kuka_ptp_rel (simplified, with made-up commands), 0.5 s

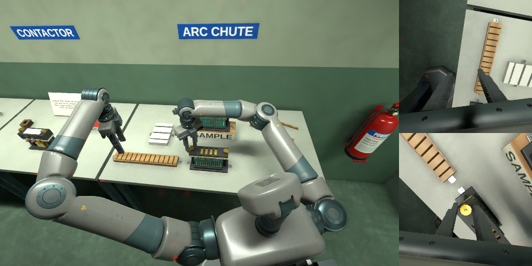R joints 108 -7 -81 77 -74 100 -118, 520 177 148, 0 0 -100, 42 -91 0, 35. L joints -17 128 34 89 126 -101 -70, 498 483 278, 0 0 -100, 100 0 0, 60. Torso joints 565. Base. Camera -109 203 923, 68 -8 -73, -18 -98 -6

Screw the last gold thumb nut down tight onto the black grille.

R: PTP_REL {A1 1.02, A2 0.26, A3 -1.48, A4 0.37, A5 1.10, A6 -1.30, A7 -4.76}
R: GRIP(16.4)
L: PTP_REL {A1 0.00, A2 -0.08, A3 -0.03, A4 0.11, A5 -0.06, A6 0.07, A7 0.03}
SET_torso({t1 0.8})
